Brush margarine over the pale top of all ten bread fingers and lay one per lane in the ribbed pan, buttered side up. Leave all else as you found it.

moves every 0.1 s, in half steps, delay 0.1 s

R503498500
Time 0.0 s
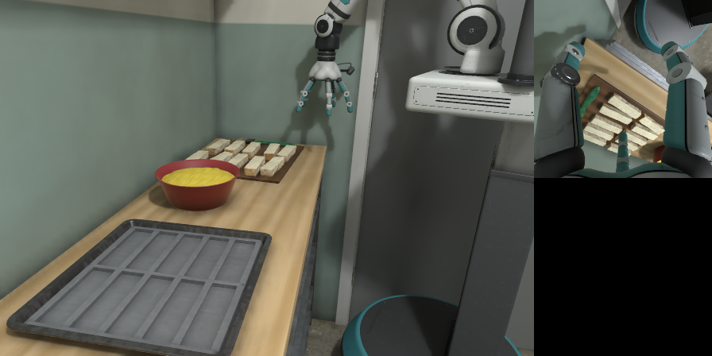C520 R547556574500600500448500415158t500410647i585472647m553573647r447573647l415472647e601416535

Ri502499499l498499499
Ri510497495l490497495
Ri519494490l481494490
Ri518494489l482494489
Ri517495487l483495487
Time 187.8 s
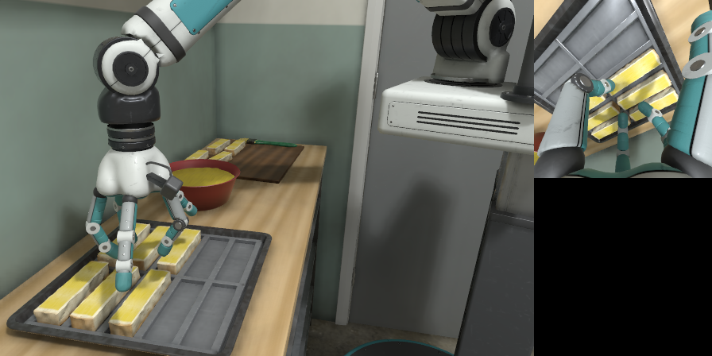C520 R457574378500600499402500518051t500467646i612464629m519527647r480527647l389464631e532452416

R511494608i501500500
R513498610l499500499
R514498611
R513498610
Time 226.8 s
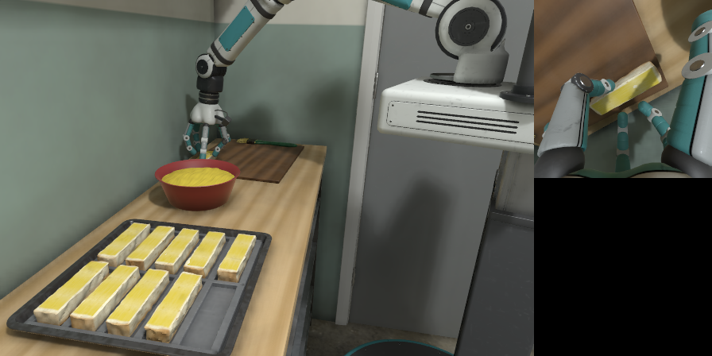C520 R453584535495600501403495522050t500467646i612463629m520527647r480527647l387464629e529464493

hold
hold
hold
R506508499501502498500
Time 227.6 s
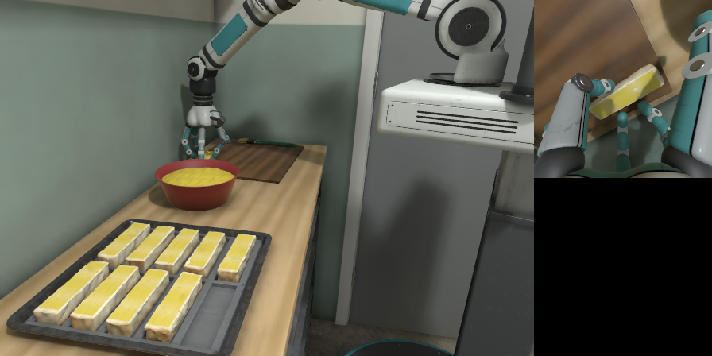C520 R453589535499600500403499523050t500467646i612463629m519527647r480526647l387464629e527469493

R503508500t500508501r504496500
Rt500504500m496495499r504495499
Rt500505500m496495500r503495500
Rt500502499m499499499r500499499
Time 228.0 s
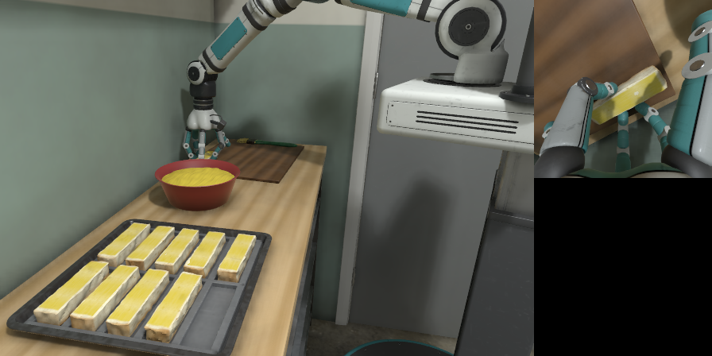C520 R453590535499600500403499523037t500473647i612463629m515522647r484522647l387464629e527470493

Rt500506497i498501502m499497498r502498498l502501502
R503492500t500507497i496501504m499497498r502497498l506502505
R503468500i495502505
R503440500t500505499i494502505m498496499r502496499l506502505
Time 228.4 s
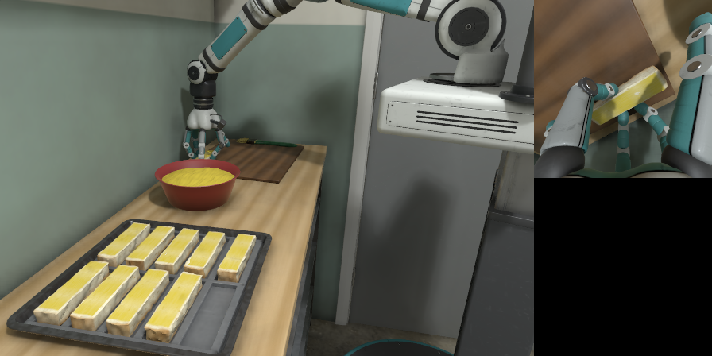C520 R453586535499600500403499523035t500476646i608465633m515521646r485522646l393465634e528468493

R503414500t500504499i494502505l506502505
R505402494i494502505l506502505
R507418470t500504498i494502504l506502504
R510446441
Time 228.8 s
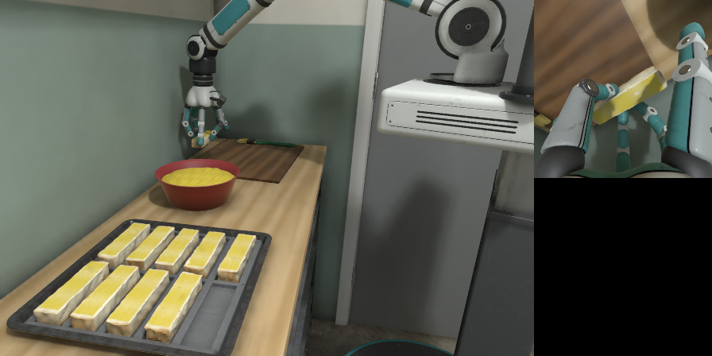C520 R454570532499600500403499523034t500476646i602467638m515520646r485521646l399467639e532455489

R515474416
R518492400500498500500t500504498i496501502m497497498r502496498l504501502
R520502395
R520502395
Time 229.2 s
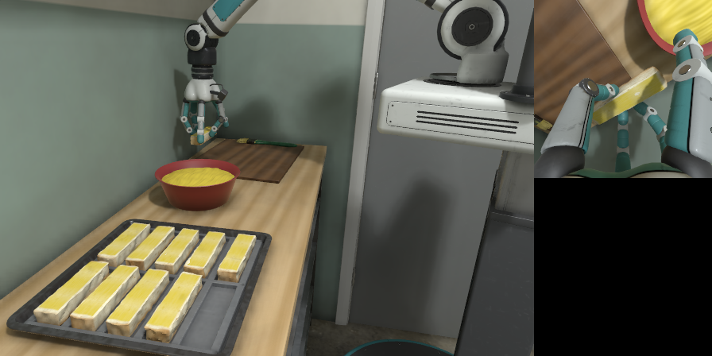C520 R458567509499600501403499523033t500477646i597468641m514520646r485520646l404469641e534444479

R520500395
R520500395
R520500395498498499500
R519500393
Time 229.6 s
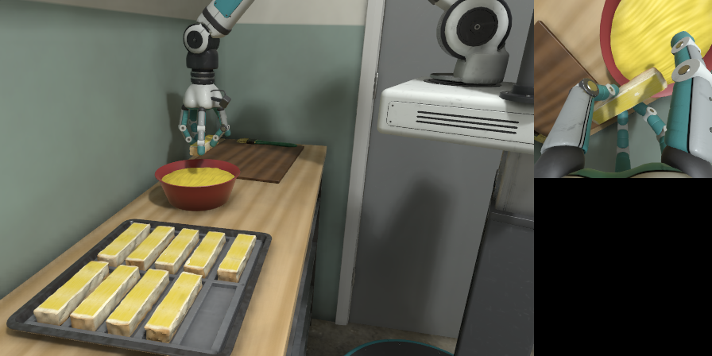C520 R461568489499600501402499522033t500477646i596469641m514520646r485520646l404469642e536437468

R519500393
R520502395
R520502395r503498499
R520500395498498499500
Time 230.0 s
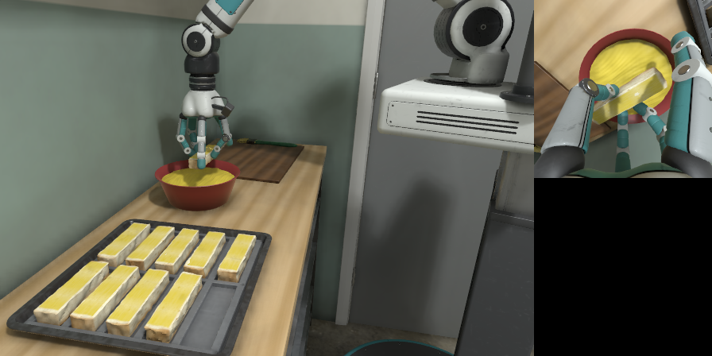C520 R465568465499600501402499522032t500477646i596469641m514520646r485520646l404469642e538434457

R519500396
R519500396
R520500395
R519500393499498502500
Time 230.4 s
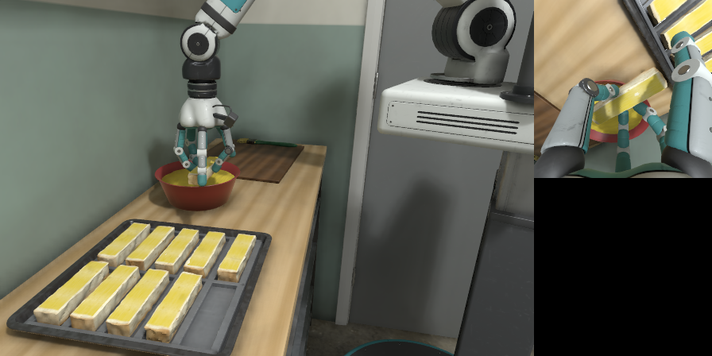C520 R469569442500600501402500521032t500477646i596469641m514520646r486520646l404469642e539432447

R520502395
R520500395
R519500396r501497499
R519500396498498499500
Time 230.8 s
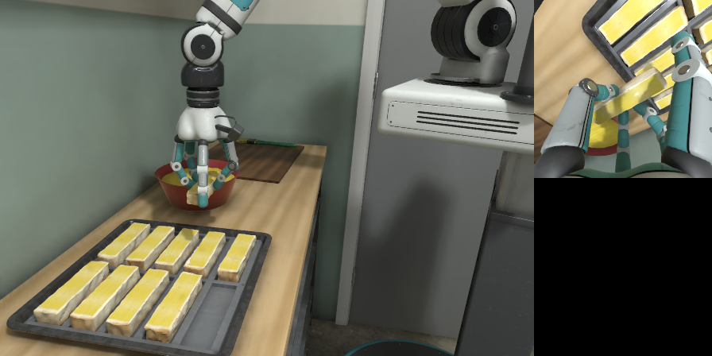C520 R473570416499600501402499520032t500477646i596469641m514520646r486520646l404469642e541432436

R520502395
R519500393
R520500395
R520500395
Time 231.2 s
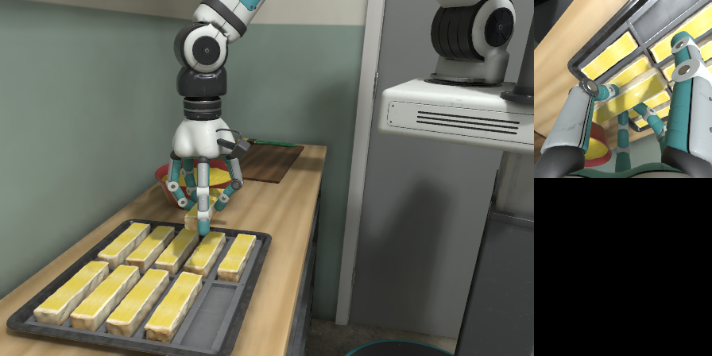C520 R477570395500600501402500519032t500477646i596469641m514520646r486520646l404469642e542434425

R520500395497498500500
R519502396
R518502398
R519508406m499497499r501496499
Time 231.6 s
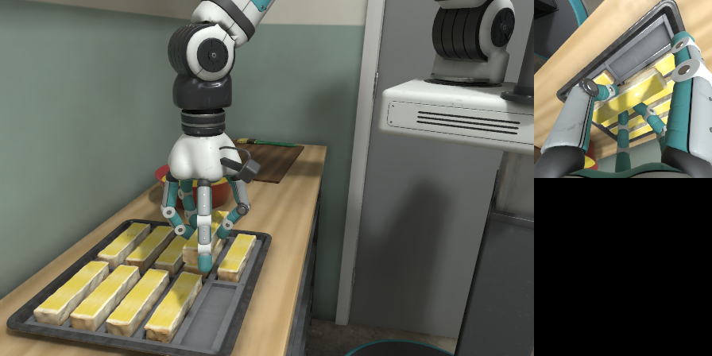C520 R481571372500600500402500519032t500477646i596469641m514520646r486520646l404469642e544439414

R513532435
R507556467
R502562488
R501554498
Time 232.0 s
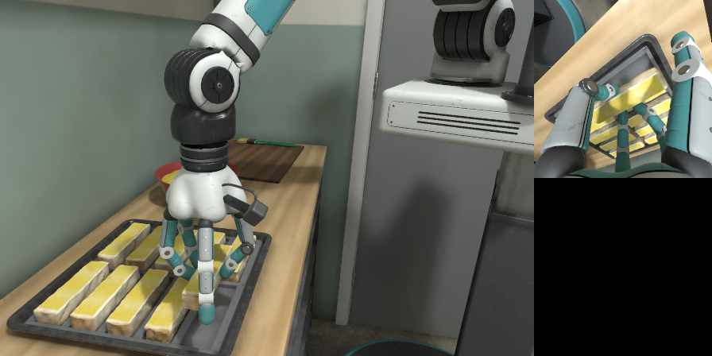C520 R482581363500600500402500519032t500477646i596469641m514520646r486520646l404469642e541447407

R502532501
R503510503500498500500
hold
hold
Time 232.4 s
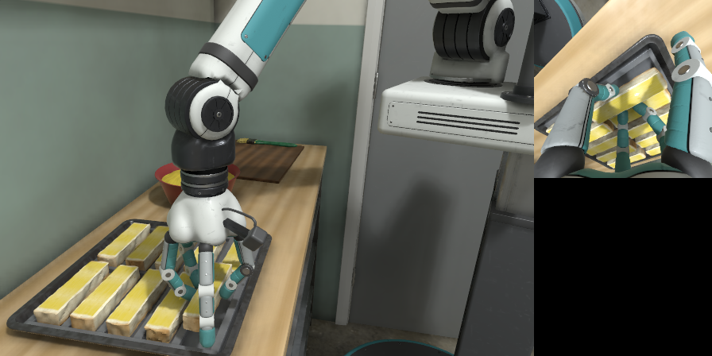C520 R482586363500600500402500518032t500477646i596469641m514520646r486520646l404469642e540450406

R502512501
R502526501
R502530501
R502522501t500503499m500498500r501498499
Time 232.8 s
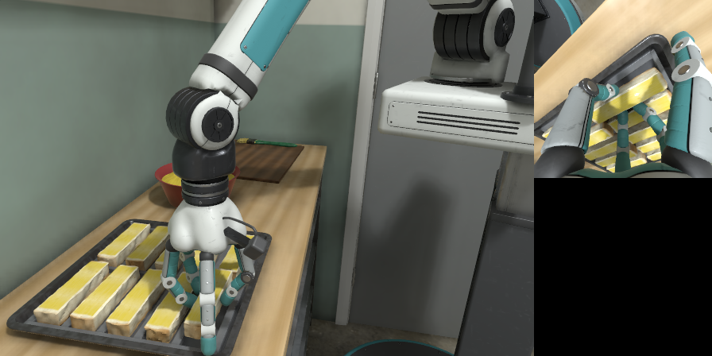C520 R482590363500600500402500518032t500477646i596469641m514520646r486519646l404469642e538453405

R503514503t500501500m500499500r500499500
R502506501t500499500m500501500r500501500
Rr499501500
Rm501501500
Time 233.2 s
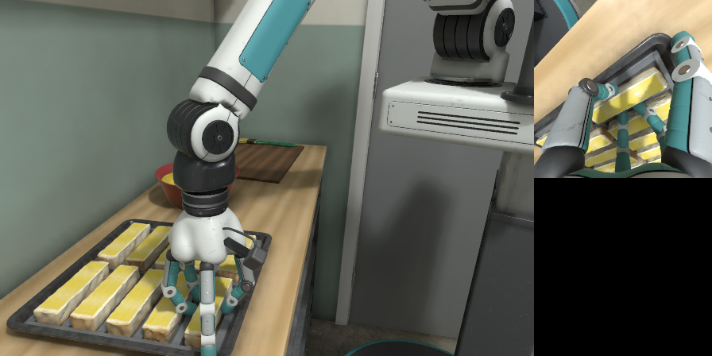C520 R482592363500600500402500518034t500475646i596468641m514520646r485520646l404469642e538454404

Rt500499500m501502500r499501500
Rt500497500m503503500r498503500
Rt500494499i505499497m505506500r496506500l494498497
Rt500495500i506498496m506507501r495506501l490497493
R502496501i514496490m506507501r495507501l488496491
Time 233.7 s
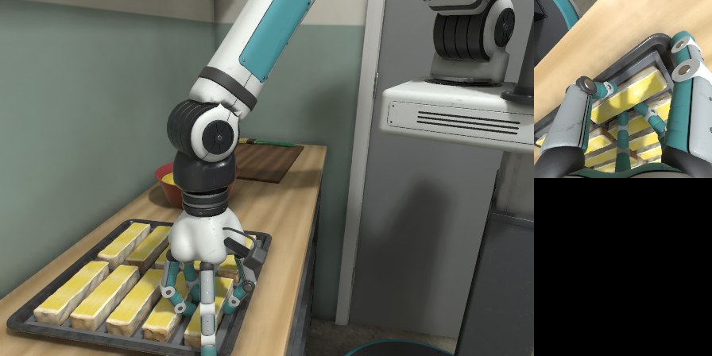C520 R482592363500600500402500518041t500470646i599468640m516523645r484523645l401468640e538454404

R502474501i512496491m505507501l490497492
R502448501m504506501r497505501l493497494
R511422499i504499497m500500501r500501500l496498496
R523406498m498497500r501498500
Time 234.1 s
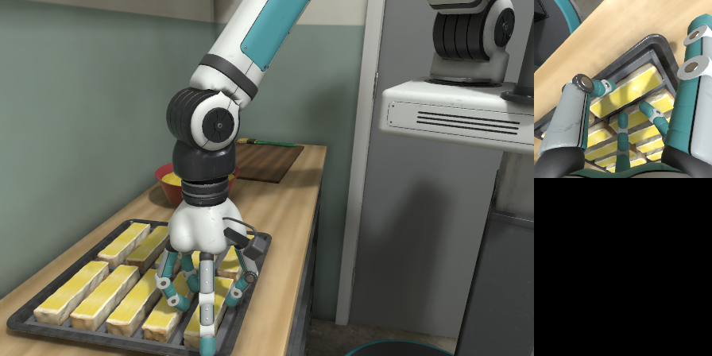C520 R482585363500600500402500518053t500468646i611464631m522530646r479529647l389464631e541447406

R540406492r502497500l498500499
R559418489m498498500
R571426487
R572430485
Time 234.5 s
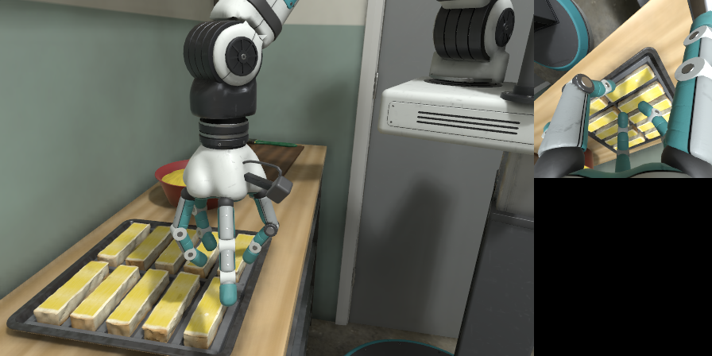C520 R492566361500600500402500518049t500468647i612464630m519527647r481526647l387463629e553433410

R563444487
R548458493
R527476496
hold
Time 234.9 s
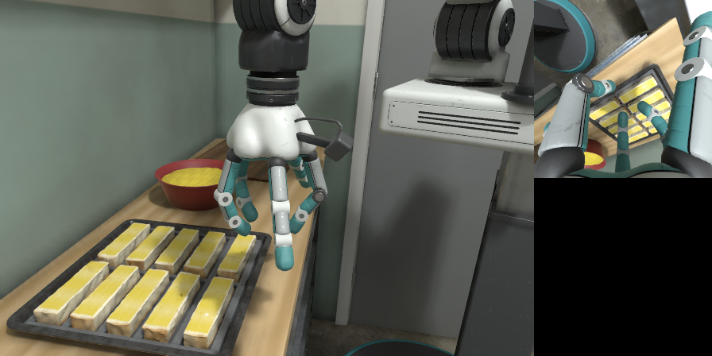C520 R504555358499600500402499518048t500468647i612464630m519526647r481526647l387464629e561426413

hold
hold
hold
hold
